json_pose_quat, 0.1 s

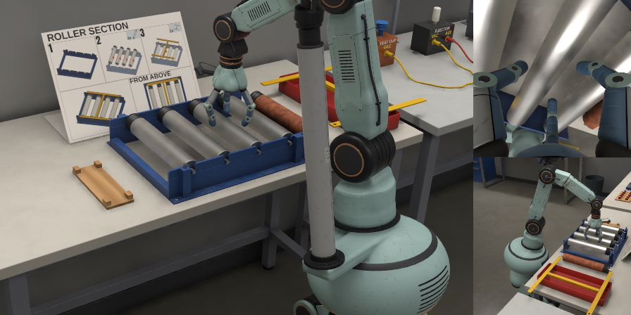R 371 39 88, 1 0 -100, -15 -99 0, 79, tips 0 -48 147, 41 24 146, -41 24 146. Base. Camera -911 1292 953, 62 -62 -48, -69 -72 4
{"arm": {"position": [0.371, 0.039, 0.088], "rotation": [0.000, -0.997, 0.077, -0.006], "gripper": 0.079, "thumb": [0.000, -0.048, 0.147], "index": [0.041, 0.024, 0.146], "middle": [-0.041, 0.024, 0.146]}, "base": [0.000, 0.000, 0.000]}

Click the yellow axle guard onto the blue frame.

{"arm": {"position": [0.370, 0.017, 0.129], "rotation": [0.000, -0.997, 0.077, -0.005], "thumb": [0.000, -0.047, 0.147], "middle": [-0.040, 0.023, 0.147]}}
